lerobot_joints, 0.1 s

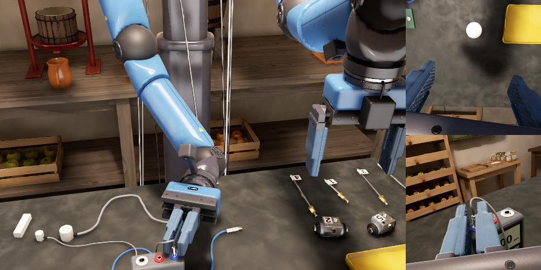R joints -34 24 41 -109 -55 -59, 668 -28 157, 96 -28 0, -28 -96 0, 13. L joints 0 49 66 0 -115 0, 683 216 312, 0 0 -100, 0 100 0, 94. Torso joints 821. Camera 1141 -13 633, -86 5 -51, 5 100 1
{"right_j1.pos": -33.8, "right_j2.pos": 23.6, "right_j3.pos": 41.1, "right_j4.pos": -109.4, "right_j5.pos": -54.6, "right_j6.pos": -58.8, "right_grip.pos": 13, "left_j1.pos": 0.0, "left_j2.pos": 49.2, "left_j3.pos": 65.7, "left_j4.pos": 0.0, "left_j5.pos": -114.9, "left_j6.pos": 0.0, "left_grip.pos": 100, "t1.pos": 820.8}

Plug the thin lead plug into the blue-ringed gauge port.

{"right_j1.pos": -33.9, "right_j2.pos": 21.7, "right_j3.pos": 46.6, "right_j4.pos": -106.9, "right_j5.pos": -53.6, "right_j6.pos": -62.9, "right_grip.pos": 13, "left_j1.pos": 0.0, "left_j2.pos": 49.2, "left_j3.pos": 65.8, "left_j4.pos": 0.0, "left_j5.pos": -115.0, "left_j6.pos": 0.0, "left_grip.pos": 100, "t1.pos": 820.8}
